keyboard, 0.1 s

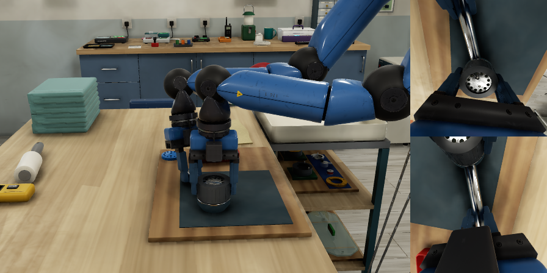R -37 442 935, 12 95 -28, -92 0 -39, 24. L 15 411 812, 0 100 0, 100 0 -1, 72. Base. Camera 473, 0 34 94, 100 1 0

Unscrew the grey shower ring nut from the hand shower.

R> x12 L> q11 x13
